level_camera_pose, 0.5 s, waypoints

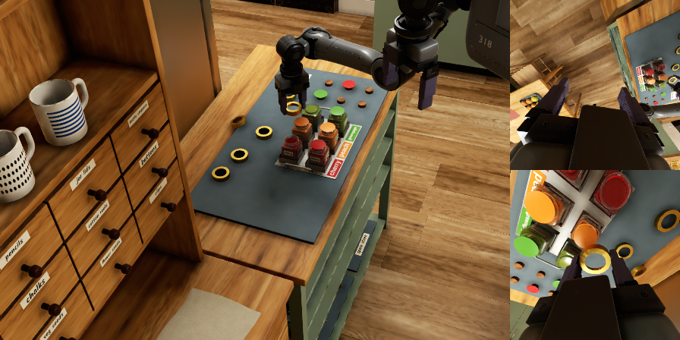R 21 1195 1597, -1 100 1, -93 -1 -37, 54. L 242 749 1033, 0 100 0, -51 0 86, 94. Base. Camera 1333, -6 67 74, 100 8 0
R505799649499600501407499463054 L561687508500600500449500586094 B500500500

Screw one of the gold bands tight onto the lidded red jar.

R519801621500600500486500401043
